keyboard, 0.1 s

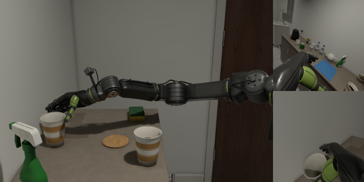R -294 439 1026, -63 55 -54, -66 -2 75, 96, tips 15 -22 118, 21 111 122, 4 112 123, -13 112 119, -28 109 99. L 422 179 640, -76 52 39, 51 10 85, 96, tips 15 12 123, 21 -106 124, 4 -106 125, -13 -107 122, -28 -104 102. Camera 556, 0 32 95, 100 1 0

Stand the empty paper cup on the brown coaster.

R> a2 f2 s3 thumb 0 2 1 middle 0 -2 1 ring 0 -3 2
